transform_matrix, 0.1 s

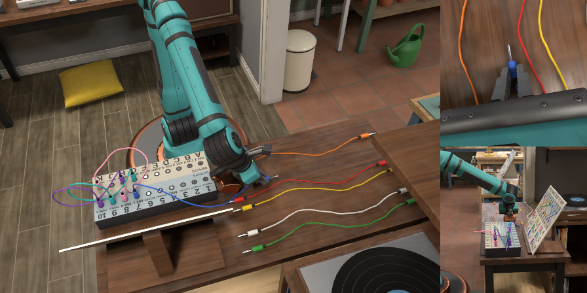R 461 326 816, -18 50 -85, 94 34 0, 13. Camera 1148 280 1726, -67 -7 -74, -5 100 -6
matrix: -0.283 0.942 -0.180 0.461 0.799 0.335 0.499 0.326 0.531 -0.002 -0.848 0.816; gripper: 0.013

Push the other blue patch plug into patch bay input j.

matrix: -0.283 0.942 -0.178 0.461 0.799 0.334 0.499 0.326 0.530 -0.001 -0.848 0.816; gripper: 0.000
